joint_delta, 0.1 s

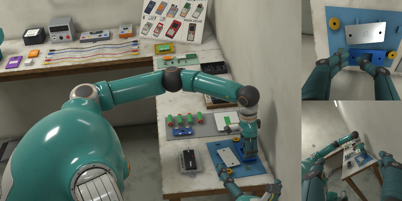R joints 36 60 43 101 -47 85 -107, 442 -342 282, 31 95 -7, 85 -31 -42, 126, tips 0 -75 146, 12 74 147, -12 74 147. L joints 118 32 -74 62 -89 92 139, 607 10 50, 1 2 -100, 13 99 2, 14, tips 0 17 145, 12 -14 146, -12 -14 147. Torso joints 359. Base. Camera 100 -1040 995, 15 84 -52, 97 -24 -11

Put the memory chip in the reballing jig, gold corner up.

L503487499492500500505496t500496499i500502499m500502499 B500500500
